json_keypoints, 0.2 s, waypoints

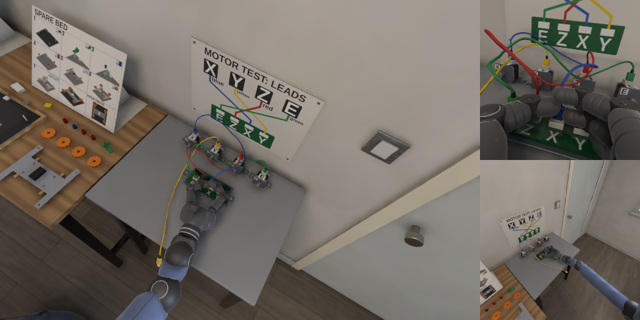R 872 -364 46, 99 14 -10, 14 -99 6, 0, tips 0 -11 158, 15 0 157, -15 14 161. Base. Camera 493 -522 838, 54 12 -83, 43 -89 15
{"arm": {"points": [754.2, -380.5, 57.8, 871.0, -354.2, 45.1, 873.9, -374.0, 46.4], "thumb": [0.0, -10.8, 157.7], "index": [15.2, -0.2, 156.8], "middle": [-15.2, 14.3, 161.3]}, "base": [0.0, 0.0, 0.000]}

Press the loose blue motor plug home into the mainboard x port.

{"arm": {"points": [756.3, -380.6, 51.9, 873.0, -354.0, 39.1, 876.0, -374.2, 40.5], "thumb": [0.0, -14.3, 157.6], "index": [15.2, 2.4, 156.8], "middle": [-15.2, 17.4, 161.3]}}
